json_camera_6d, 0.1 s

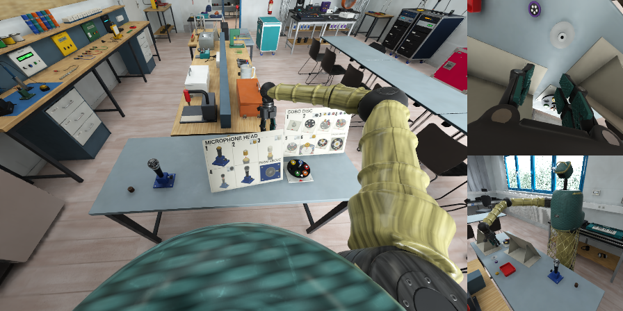R 211 -152 955, 11 84 53, 95 -25 20, 50. Base. Head -10 50. Camera 1655, 0 -64 -77
{"arm": {"position": [0.211, -0.152, 0.955], "rotation": [-0.303, -0.476, 0.825, 0.947, -0.249, 0.204], "gripper": 0.050}, "base": [0.000, 0.000, 0.000], "head": [-0.176, 0.873]}

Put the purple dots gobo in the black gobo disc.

{"arm": {"position": [0.183, -0.150, 0.982], "rotation": [-0.438, -0.422, 0.794, 0.884, -0.363, 0.295], "gripper": 0.050}, "base": [0.000, 0.000, 0.000], "head": [-0.175, 0.872]}
